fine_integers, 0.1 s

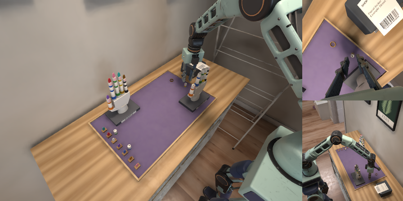R 558 -226 78, 0 0 -100, -57 -82 0, 28. Base. Camera 219 416 658, 47 -47 -75, -71 -71 0
55771,-22649,7826,29988,-9324,-23,2829,0,0,0

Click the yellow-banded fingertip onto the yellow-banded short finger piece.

55793,-22747,6326,30075,-8926,39,2830,-6,-2,0
